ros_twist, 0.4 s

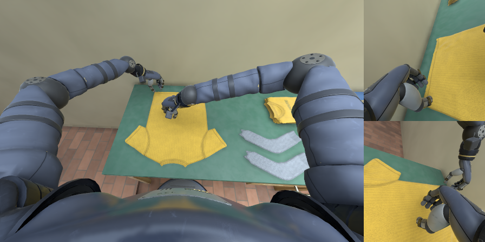R 479 81 900, 0 0 -100, 58 81 0, 30, tips 15 25 124, 21 69 125, 4 69 125, -12 69 121, -28 71 109. L 673 184 892, 1 -2 -100, -61 79 -2, 29, tips 15 -25 124, 21 -69 125, 4 -69 125, -13 -70 122, -28 -72 109. Base. Head 3 58. Camera 119 4 1420, 53 3 -85, 5 -100 0

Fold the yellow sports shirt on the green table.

right_twist: {linear: {x: -0.107, y: 0.186, z: -0.005}, angular: {x: 0.01, y: -0.02, z: 0.30}}
right_gripper: {position: 0.030}
right_thumb: {thumb_x: 0.000, thumb_y: 0.000, thumb_z: 0.000}
right_index: {index_x: 0.000, index_y: 0.000, index_z: 0.000}
right_middle: {middle_x: 0.000, middle_y: 0.000, middle_z: 0.000}
right_ring: {ring_x: 0.000, ring_y: 0.000, ring_z: 0.000}
right_little: {little_x: 0.000, little_y: 0.000, little_z: 0.000}
left_twist: {linear: {x: 0.012, y: 0.025, z: 0.000}, angular: {x: 0.00, y: 0.00, z: -0.32}}
left_gripper: {position: 0.030}
left_thumb: {thumb_x: 0.000, thumb_y: 0.000, thumb_z: 0.000}
left_index: {index_x: 0.000, index_y: 0.000, index_z: 0.000}
left_middle: {middle_x: 0.000, middle_y: 0.000, middle_z: 0.000}
left_ring: {ring_x: 0.000, ring_y: 0.000, ring_z: 0.000}
left_little: {little_x: 0.000, little_y: 0.000, little_z: 0.000}
cmd_vel: {linear: {x: 0.000, y: 0.000}, angular: {z: 0.000}}
head: {pan: 0.00, tilt: 0.00}
